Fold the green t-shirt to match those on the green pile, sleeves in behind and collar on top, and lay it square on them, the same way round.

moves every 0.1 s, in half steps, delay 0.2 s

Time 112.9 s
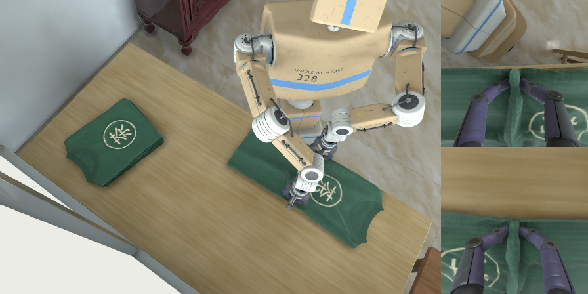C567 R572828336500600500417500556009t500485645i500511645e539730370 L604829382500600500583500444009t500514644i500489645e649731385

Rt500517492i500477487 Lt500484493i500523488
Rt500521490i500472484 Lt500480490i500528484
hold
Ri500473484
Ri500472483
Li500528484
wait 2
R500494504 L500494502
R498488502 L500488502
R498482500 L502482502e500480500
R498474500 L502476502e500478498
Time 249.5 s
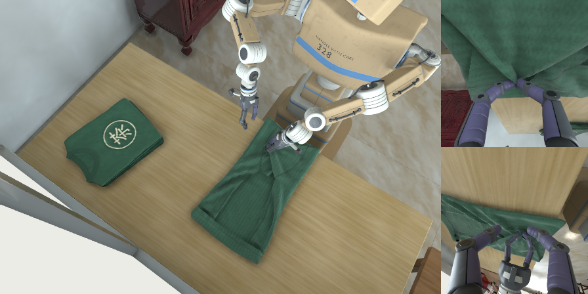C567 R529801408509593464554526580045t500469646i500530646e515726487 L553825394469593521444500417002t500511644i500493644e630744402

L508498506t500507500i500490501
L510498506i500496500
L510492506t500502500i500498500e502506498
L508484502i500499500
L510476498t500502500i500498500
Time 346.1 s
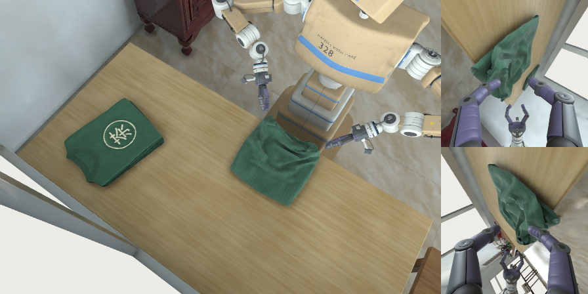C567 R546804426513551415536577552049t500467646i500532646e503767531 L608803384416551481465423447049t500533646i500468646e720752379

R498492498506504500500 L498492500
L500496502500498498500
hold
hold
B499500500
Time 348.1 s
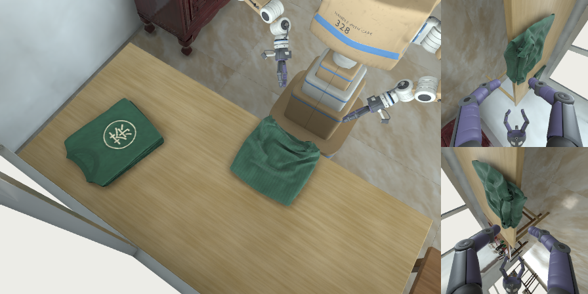C567 R566802455509557418538574555049t500467646i500532646e523762554 L629802413421557477463426444049t500533646i500468646e735744408

hold
R500498494 L494498498
R498496486 L486496496498498500500
R495496476502502502500 L476496491496496498500
R493498468502504502500 L468498489496496498500
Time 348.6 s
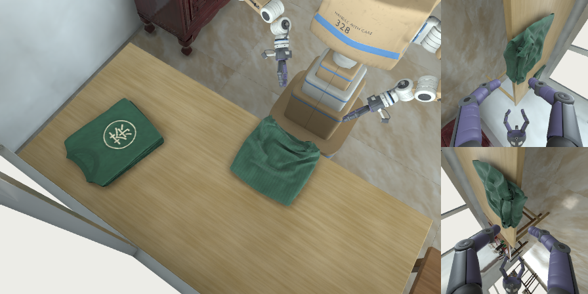C567 R567802454509556418538574555049t500467646i500532646e523762553 L628801413421556477463426444049t500533646i500468646e735744408

R491498460502504502500 L460498485496494498500
R491498454502504502500 L455498483494494498500
R490498450502504502500 L451496480492494498500
R490498446502504504500 L447498478492492498500
R490498446502506504500 L447498478494492498500
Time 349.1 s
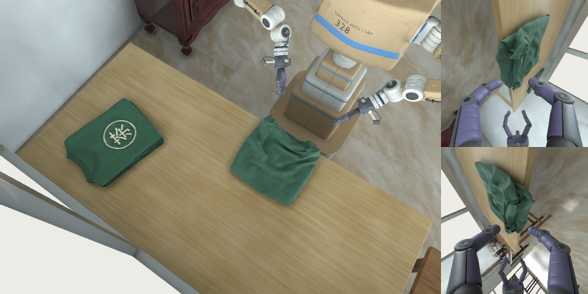C567 R564802443506558419539574556049t500467646i500532646e524762544 L618802408423557471464424445049t500533646i500468646e722741406

R490500444502506504500 L447498476494492498500e432486504
R492500444502504504500 L449498476492492498500
R494498446502504502500 L451498477492492498500
R494500446502506502500 L451500477492492498500
R492500446502506504500 L449500476492492498500
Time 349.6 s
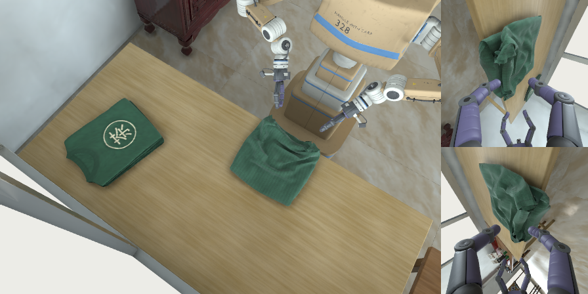C567 R561803428501561420538573556049t500467646i500532646e528762530 L603802401427557462466422448049t500533646i500468646e704738406

R492502442504506504500 L447500474492492498500
R494504438504504504500 L445502474494492498500
R496506436502504504500 L441506472494490498500
R494508438502506504500 L443508470492490496500
R496510444502506504500 L449510474492490496500
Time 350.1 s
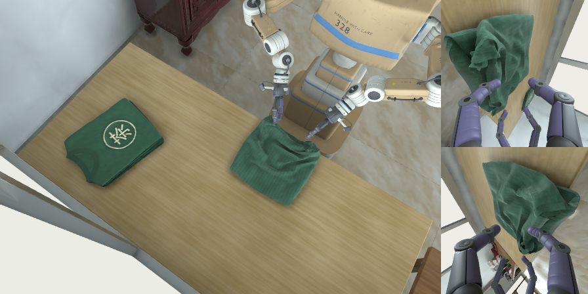C567 R558804411496563423539572557049t500467646i500532646e535761516 L588803393431556454468419450049t500533646i500468646e687740409

R497514454502506502500 L459516479492492498500
R497520468502504502500 L470522483494494500500
R499524480502502502500 L482524489496496500500
R500530490 L490530494e478520513
R500534496e510516492 L496534496498498500500e484522510
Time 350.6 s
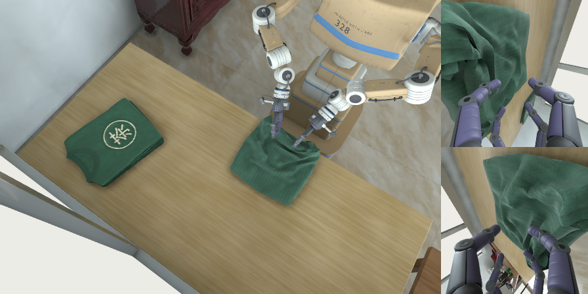C567 R556809398491565425540572557049t500467646i500532646e544761505 L576808387437555446469418452049t500533646i500468646e673745415

R500528498 L498528500
R502518500 L502518502
R502510502 L504510502
R502502502
hold
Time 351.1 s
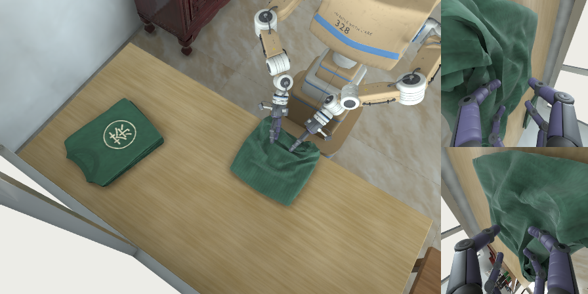C567 R556817397491565425540572557049t500467646i500532646e546764503 L575816386437555444470417453049t500533646i500468646e669750417

hold
hold
hold
hold
L502498502
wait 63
R502500502 L504498502
R502504502 L504500504
R502508502 L506504506
R502508502 L508504506
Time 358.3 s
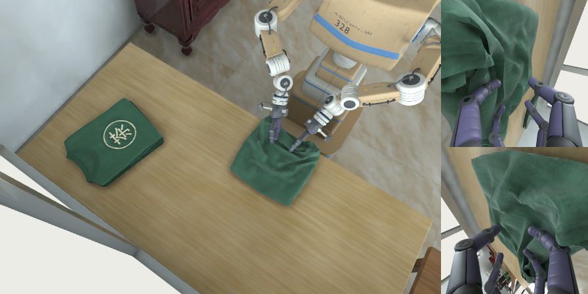C567 R556818397491565425540572557049t500467646i500532646e546765503 L575817386437554444470417453049t500533646i500468646e669750417

R502508504 L510502504
R502506504 L512500504
R502502504 L514498502
L518496501
R504498504 L518498501
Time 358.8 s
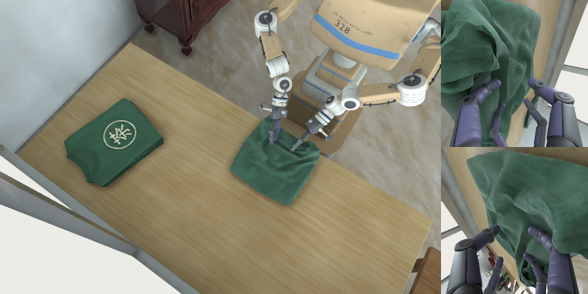C567 R556820397491565425540572557049t500467646i500532646e547766503 L577818387437554444470417453049t500533646i500468646e670751416

R504498506 L520498499
R506496506 L520496497
R506496508 L522496497
R506496508 L522498495
R506498508 L520498497
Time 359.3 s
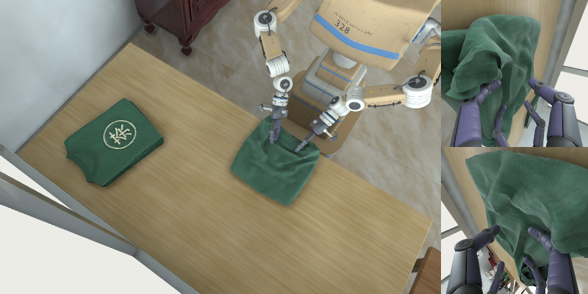C567 R557820398491565425540572557049t500467646i500532646e546767504 L582818386437554444470417453049t500533646i500468646e674750414

R506498508 L518496497
R506496508 L518496499
R504496508 L518498497
R504496508 L518498497
R506498508 L518498497
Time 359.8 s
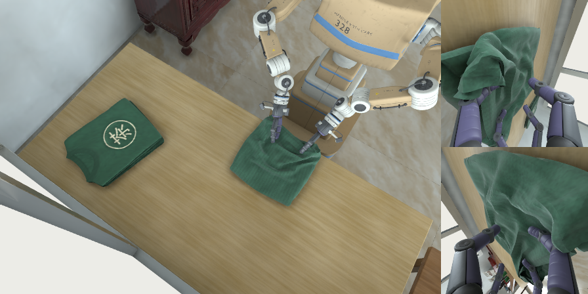C567 R558820399491565425540572557049t500467646i500532646e545767505 L587818385437554444470417453049t500533646i500468646e678749412

R506498508 L520498497
R506498508 L518496497
R506496508 L518496497
R506496506 L518496497
R504498506 L516496496
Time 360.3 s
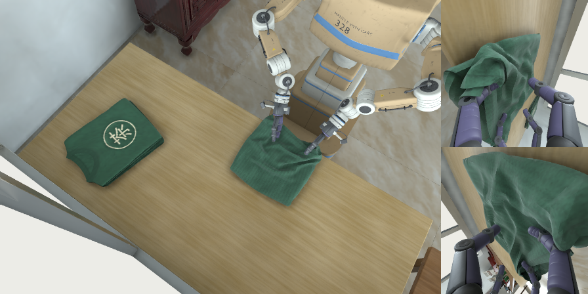C567 R559821401491565425540572557049t500467646i500532646e544767506 L591818383437554444470417453049t500533646i500468646e682748410

R504498508 L514498496
R504498508 L512498498
L508498500
R502496504 L506498500
hold
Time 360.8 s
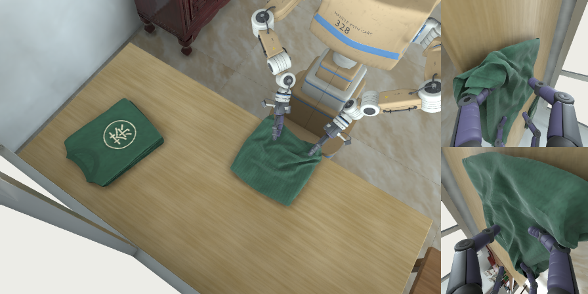C567 R560821402491565425540572557049t500467646i500532646e544767506 L595818382437554444470417453049t500533646i500468646e686748409

R502496502
hold
hold
Li500500501
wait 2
L504496502
L508496500
L512496500
L514498500i500499499
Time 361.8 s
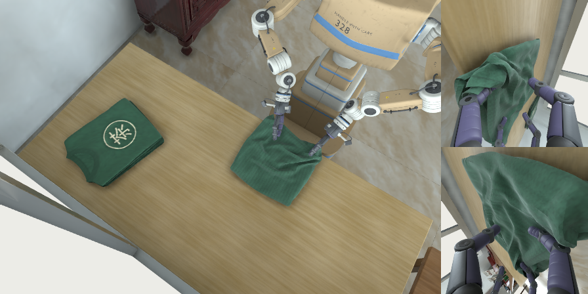C567 R560821402491565425540572557049t500467646i500532646e544767506 L595818382437554445470417453048t500533646i500468647e687748408

L516498500e506494500
L518498501
L520496501
L520496503
L518496503
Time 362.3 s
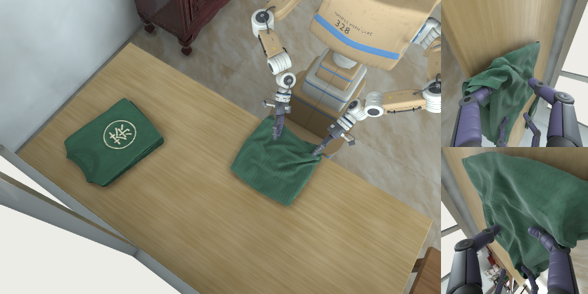C567 R560821402491565425540572557049t500467646i500532646e544768506 L599818382437554444470417453048t500533646i500468646e689746408

L518498503i500499500
L518498503
L518496503
L518496503
L518496505i500500501
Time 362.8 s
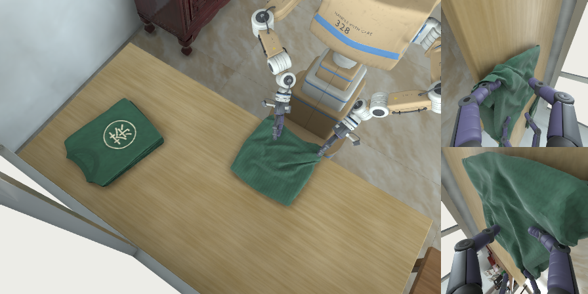C567 R560821402491565425540572557049t500467646i500532646e544767506 L603818382437554444470417453049t500533646i500467646e694746406

L516496504
L514496502i500501500
L512496504
L508496502e508508496
L504498502e504510496
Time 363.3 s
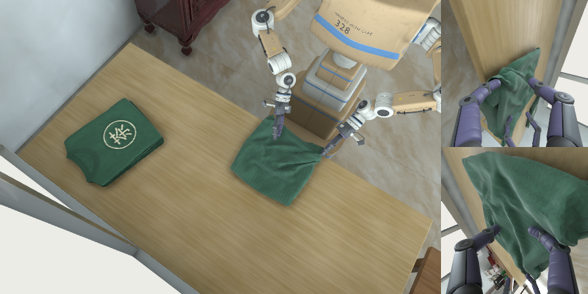C567 R560821402491565425540572557049t500467646i500532646e544767506 L608818382437554444470417453049t500533646i500467647e697745406

L502498502e500506498
hold
hold
hold
L502492506
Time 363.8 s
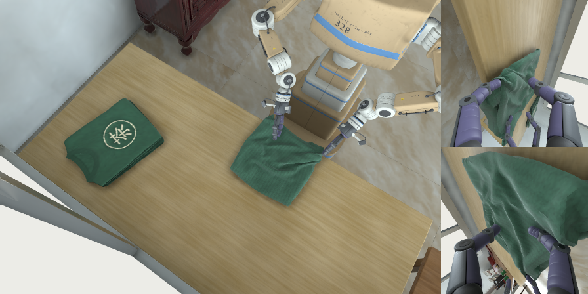C567 R560821402491565425540572557049t500467646i500532646e544767506 L609818382437554444470417453048t500533646i500468647e699746405

L502486510
L502480512
L500478512
L492476510502502500500
L486476508506504498500
L476474501508504498500
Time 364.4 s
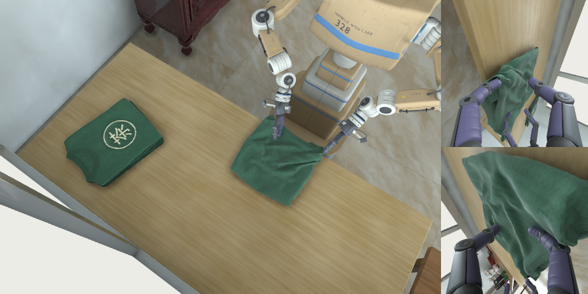C567 R560821402491565425540572557049t500467646i500532646e544767506 L609815384437554445470417453048t500533646i500468647e699744405

L470476497510504498500
L468482493510506498500
L468488489510506498500
L466492489508506500500
L466498487508506500500
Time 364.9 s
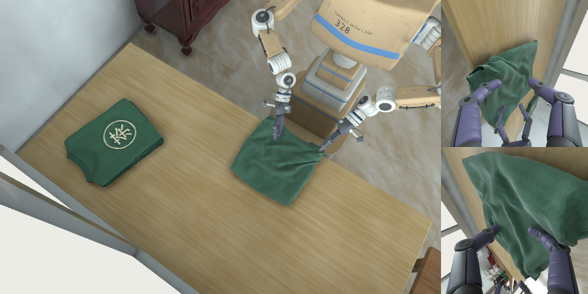C567 R560821402491565425540572557049t500467646i500532646e544767506 L602810384436559451466421448048t500533646i500468647e697741406

L468504485508506500500
L468506485510504500500
L476508487508504498500
L484510492506504498500
L490516494504502500500
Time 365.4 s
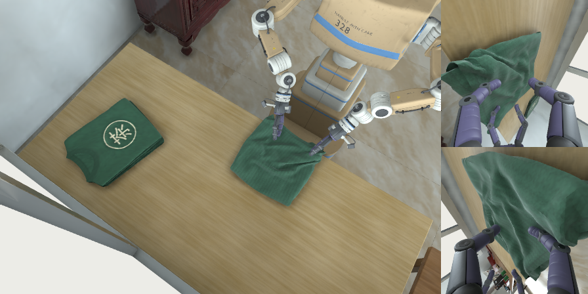C567 R560821402491565425540572557049t500467646i500532646e544767506 L593811380434563460463426443048t500533646i500468647e691743407

L492522496
L496528498
L498526500
L500520502
L502512502
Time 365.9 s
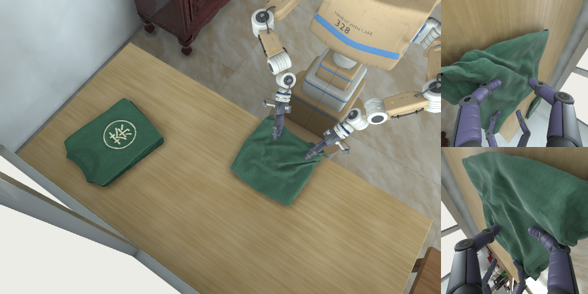C567 R560821402491565425540572557049t500467646i500532646e544767506 L590816378434565464462428442048t500533646i500468647e688747408

L502506504
L502500506i500499500
L504498508
L506496510
L506496512
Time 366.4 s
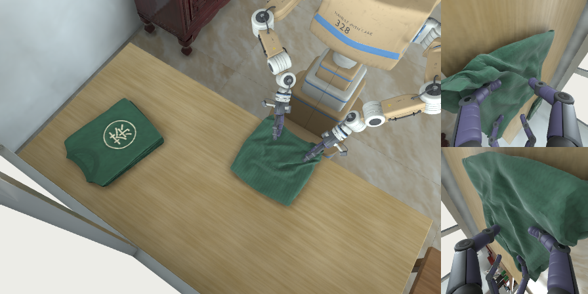C567 R560821402491565425540572557049t500467646i500532646e544767506 L590820378434565463462428442048t500533646i500468646e687750408

L506498512
L506498512i500498500
L506498512
L506498512e498496500
L506498512e498496500
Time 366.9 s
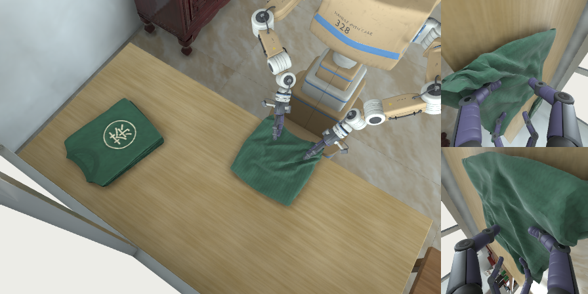C567 R560821402491565425540572557049t500467646i500532646e544767506 L591820380434565463462428442048t500533646i500468646e688749408

L506496514e498496500
L506496512
L506498512
L506498512i500498501
L506496512
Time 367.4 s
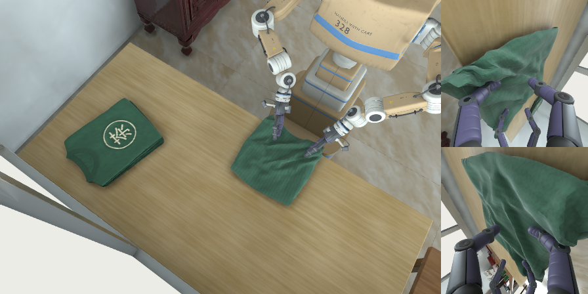C567 R560821402491565425540572557049t500467646i500532646e544768506 L592820383434565463462428442049t500533646i500468646e689748407

L504496512
L504498508i500499500
L504498506
hold
hold
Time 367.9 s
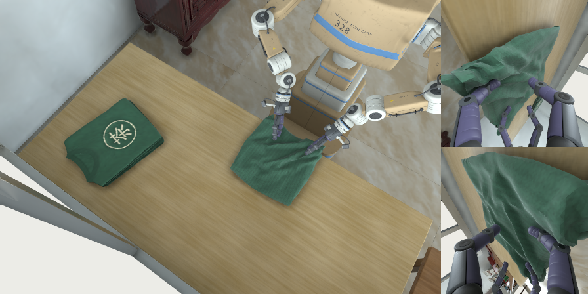C567 R560821402491565425540572557049t500467646i500532646e544768506 L593820385434565463462428442050t500533646i500467647e690748407

Li500499500
hold
hold
Li500500499
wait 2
Li500499500
hold
Li500499501
hold
Li500499501
hold
R502492502 L500494502
R502484502 L500488502i500499500
R500474502 L502482502
R498468504 L502478502
R500466502 L500476500i500500499
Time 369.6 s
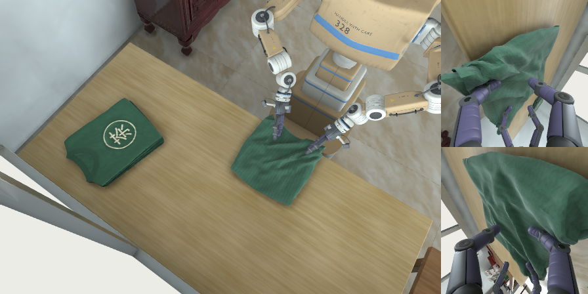C567 R560819402491565425540572557049t500467646i500532646e543767506 L593820386434565463462428442049t500533646i500467647e690747407

R498466502 L500478498i500501500
R496470500 L498484496
R492478502502500500500 L494488494502500498500
R482484507504500498500 L490492488504500496500
R468488513504500496500 L487494482504500496500
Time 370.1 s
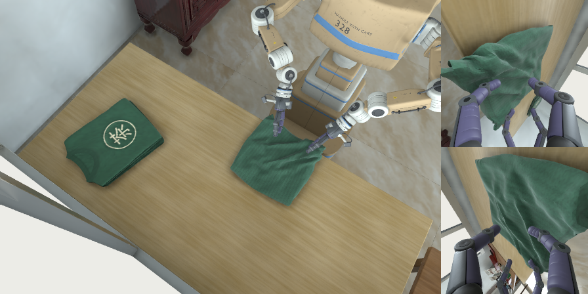C567 R559812402491565425540572557049t500467646i500532646e543763506 L593815385434565463462428442049t500533646i500467647e690744407

R461492517504500496500 L485496480504500498500
R461494517506500496500 L485494480504500498500
R474496513 L488496486504500498500
R486498510502500498500 L494498490504500498500
R494508508 L496504494
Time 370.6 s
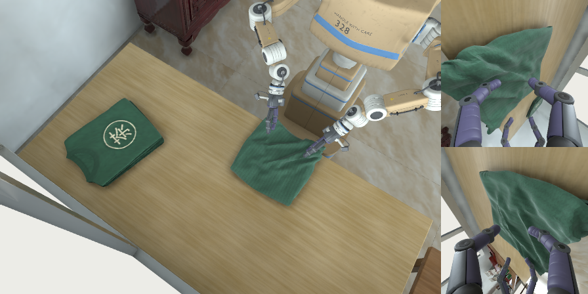C567 R551810405493569428542568560049t500467646i500532646e540760509 L589814380435568466460432439048t500533646i500468647e686745409

R498518506 L498510496
R500528504 L498518498
R500534504 L498522498
R500536504 L500522498
R500534502 L502520500
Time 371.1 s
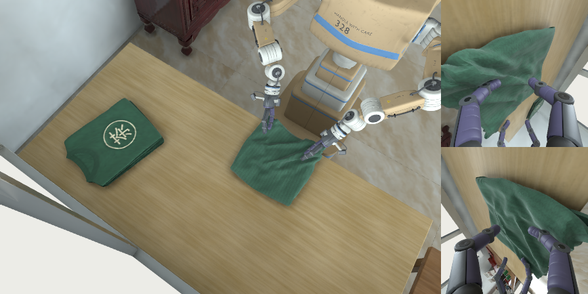C567 R549814406494569428542567561049t500467646i500532646e539762510 L587817378436570468459433438048t500533646i500468647e684747409

R502526502 L502514502
R502520502 L502510502
R502510504 L502504502i500499500
R504502504 L504502504
R504500506 L506500506i500498500
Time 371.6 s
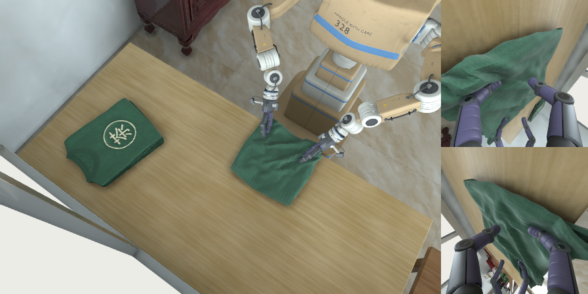C567 R548822406493569428542567561048t500467646i500532646e540767511 L587822377436570467459433438047t500533646i500469647e683750410

R506500506i500503501 L506498508i500497500
R508500508i500504501 L508496510
R508498510i500505501 L510498512i500495500
R508498512i500506501 L510498512i500494500
R508500512i500507501 L508498512
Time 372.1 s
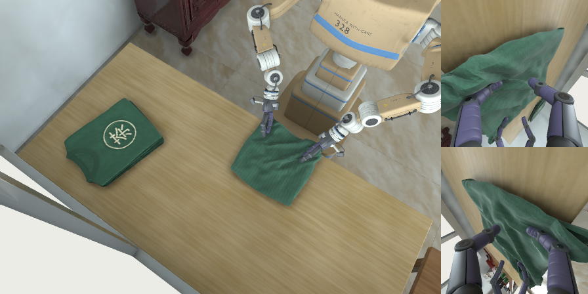C567 R549823407493569428542567561046t500467646i500529646e539767511 L588823379436570467459433438046t500533646i500470646e684750409

R508500512i500507501 L508498512i500494501
R508500510i500508501 L508498514i500494501
R508500510 L510498512
R506500512i500508501 L510498512i500494501
R508500512i500509501 L508498512
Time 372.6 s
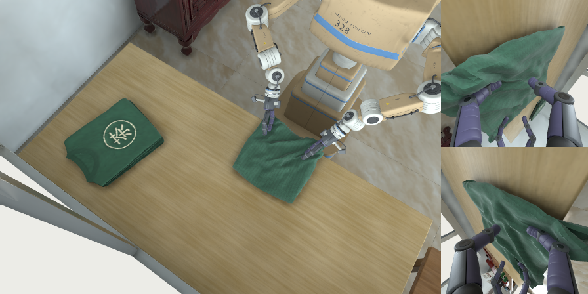C567 R551823409493569428542567561047t500467646i500530647e538768513 L590823382436570467459433438048t500533646i500469646e686750408

R508500510 L508498512i500494501
R508500510 L508498512e500496500
R508500512i500509500 L508500512i500494501e500498500
R506500510i500509500 L508500510e502498498
R506500508i500509500 L508500510
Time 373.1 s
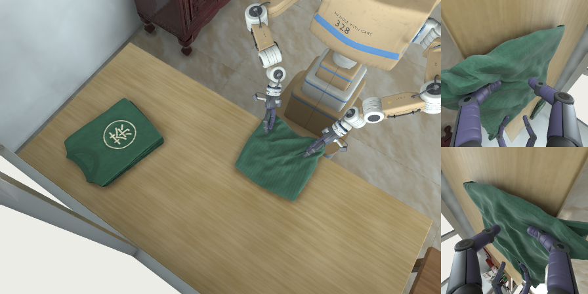C567 R552822411493569428542567561048t500467646i500531647e537768514 L592822384436570467459433438048t500533646i500468646e687749408

R506500508 L506498508
L504498506
hold
R502502504i500508501
Li500493501
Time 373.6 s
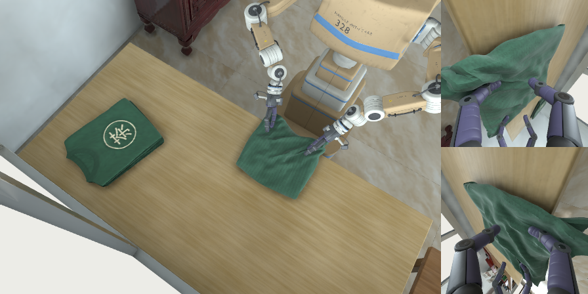C567 R553822413493569428542567561049t500467646i500533646e537768515 L593822386436570467459433438048t500533646i500468647e688748408

hold
hold
hold
L502500502
hold
Li500494500
Ri500509502
hold
hold
hold
Ri500509501 Li500493501
hold
hold
hold
hold
Ri500509500
hold
hold
hold
hold
Ri500510501
hold
hold
hold
hold
hold
hold
Li500494501
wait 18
Ri500511501
Li500494500
hold
hold
hold
hold
hold
Li500493501
hold
hold
hold
hold
hold
hold
Li500494501
hold
hold
hold
hold
hold
hold
R502496504 L502494502
R502490504 L504488502t500501500i500493501
R502482504 L504480502
R500476504t500499500i500509501 L504474500t500502500i500494501
R500470504i500506501 L502470500i500497500
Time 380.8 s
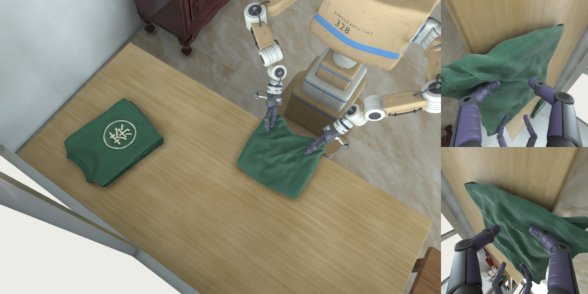C567 R553822413493569428542567561052t500467646i500535647e537768515 L593822386436570467459433438051t500533646i500465647e688747408

R502466506t500496500i500504500 L504466502t500503500i500500499
R506464510496500502500t500497500i500497499 L508466508496502504500i500503499
R512464516492500504500t500495500 L514466514492502508500t500504500i500500499
R517468525490498506500t500497500i500496499 L519468523490502508500
R521470531488498506500t500495500i500500499 L523470531490502508500t500505500i500497500
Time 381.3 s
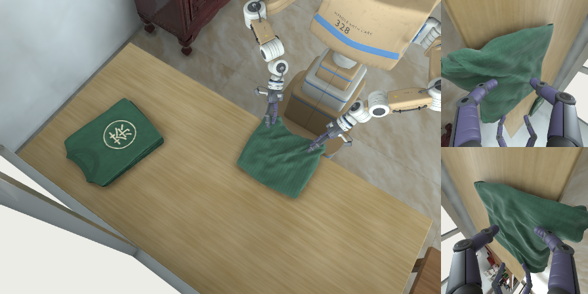C567 R553814414493568427542568560063t500464646i500543648e535764516 L594814387435568467460432439058t500536646i500462647e691743407

R525478535488498506500t500497500 L525476535492502510500
R525484537488498506500t500495500i500504500e487504526 L525484535492502510500t500505500i500496500
R525492537488498506500t500497500i500503500e489508526 L525492535490502508500
R525496537488498506500t500495500i500505500 L525498537490502508500t500505500i500495500
R527500539488496506500 L527502537490502510500i500496500e516512494
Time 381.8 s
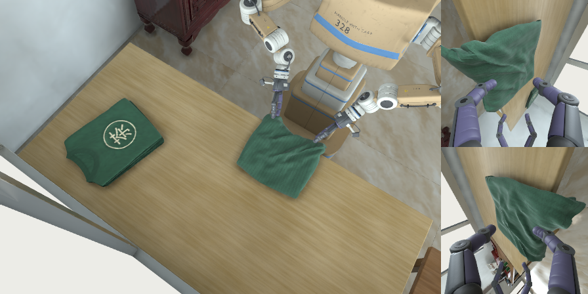C567 R558808422491560420537576553066t500458646i500541646e531764523 L600808394429560462465424446066t500542646i500459647e699741406

R527500539488496508500t500495500i500505500 L527502539490502510500t500505500i500494500
R527502541488498508500 L529500541490502510500i500496500
R525502539488498506500t500495500i500505500 L525500539490502510500t500505500i500495500
R523500533488498506500 L521502533488502510500
R521502527488498508500t500495500i500505500 L517504531488504510500t500505500i500495500
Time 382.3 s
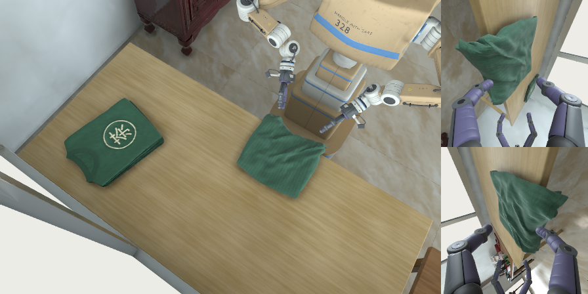C567 R565808432489550414531584545079t500452646i500547647e529770531 L607808404424550458470416454079t500548646i500453647e704744405

R519508519488496506500i500504500 L511508526490504510500i500495500
R512514516488498506500t500496500i500504500 L509512518490502508500t500504500i500495500e512574502
R508522516488498506500t500496500i500505500 L510522512490502508500t500504500i500495500e510594508
R506532514486498508500t500496500 L512532510490502510500t500504500i500496500e506606516
R504538510486498508500t500496500i500505500e528558513 L510538506490502512500t500504500i500495500e505604524
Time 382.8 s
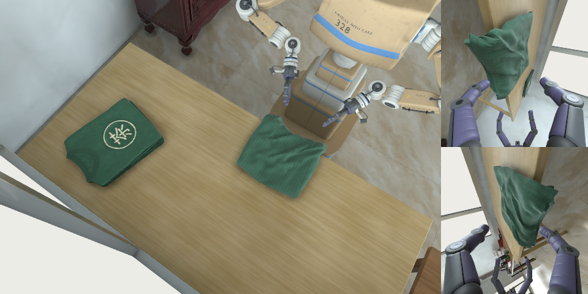C567 R570810438489540409525590537091t500446646i500553647e529780540 L611810411420540456476410463091t500554646i500446647e708758404

R504538508488500508500t500496500i500504500e524546507 L506538506490502510500t500504500i500495500e507590528
R504534506490500506500i500504500 L504534506490502508500t500504500e511572526
R504530504492500504500t500497500i500504500 L504530504492500506500i500497500e511558524
R504524502494500504500 L502524502494500506500e507540518
R502516502496500502500 L500516502
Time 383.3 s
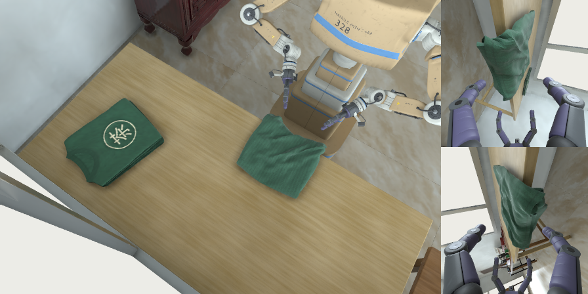C567 R571820441488531406520594528103t500440646i500559647e535793544 L613820413417531454481406471105t500561646i500440647e711782409

L500506504
R502500502 L502500504498500502500
hold
hold
R500502502t500499500 L500502500t500501500
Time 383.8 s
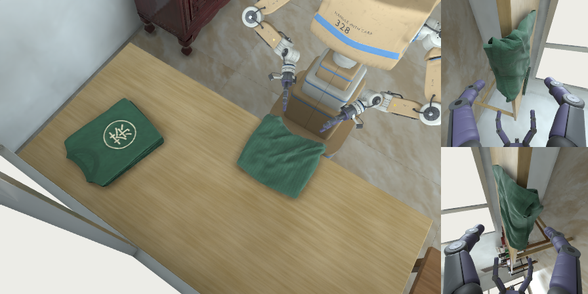C567 R571824441488528405518595525108t500438646i500562647e538797544 L613824413416527453484405474107t500562646i500438647e712788412

R500506502498500502500t500498500i500501500 L500508500t500502500i500498500
R500512500 L502514500
R500516500498500502500t500498500i500503500 L502516500498500502500t500503500i500497500
R498522500498500502500 L500520500496500502500t500502500
R496522498496500502500t500498500i500503500 L500522498496500502500t500503500i500497500
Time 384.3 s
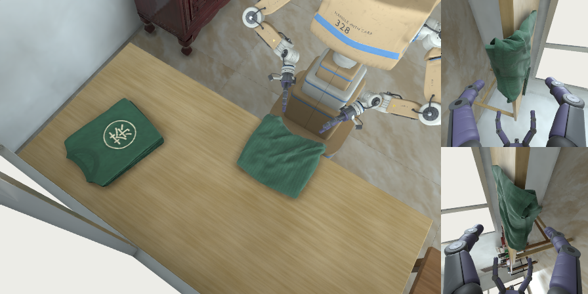C567 R571826441488527405518595525110t500436646i500563647e538798545 L613826413416527453484405474111t500564646i500437647e712789413

R496522496496500502500t500498500 L498522496
R496520496t500497500i500503500 L498520492498500502500t500502500i500497500
R494516494498500502500 L496516492496500502500
R494514492t500498500i500502500 L496514492t500502500
R492512490498500502500 L494510490498500502500
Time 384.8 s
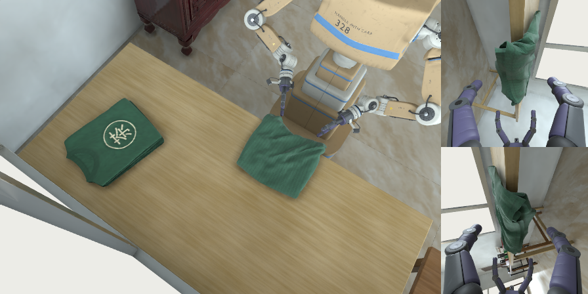C567 R570832440487524404516596522118t500432646i500567647e540800545 L612832411415524453486404476119t500568646i500433647e711793415

R490510488t500499500i500501500 L490508488t500502500i500499500
R488508484i500501500 L488508484t500501500
R489506482498500500500t500499500i500502500 L487506480498500500500t500501500i500498500
R487504480t500499500 L487504478e486490496
R485502480t500499500 L487502480t500501500e486490496
